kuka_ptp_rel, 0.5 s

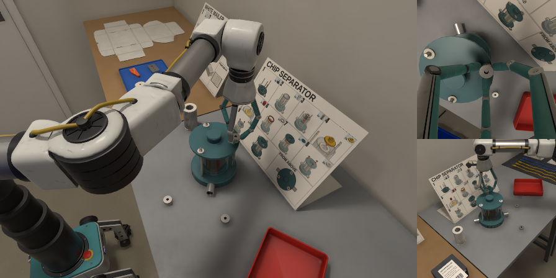R joints 98 31 -91 73 94 -94 119, 706 -209 170, 0 0 -100, 23 -97 0, 22, tips 0 -18 199, 15 10 199, -16 8 199. Torso joints 374. Base. Camera 421 -658 705, 28 64 -72, 91 -41 -1

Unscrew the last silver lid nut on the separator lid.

PTP_REL {A1 -0.71, A2 0.10, A3 1.12, A4 0.06, A5 -0.81, A6 -0.32, A7 -64.23}
GRIP(6.8)
SET_thumb({thumb_x 0.0, thumb_y 5.7, thumb_z -2.9})
SET_index({index_x -6.3, index_y -6.3, index_z -3.8})
SET_middle({middle_x 8.1, middle_y -3.4, middle_z -3.9})
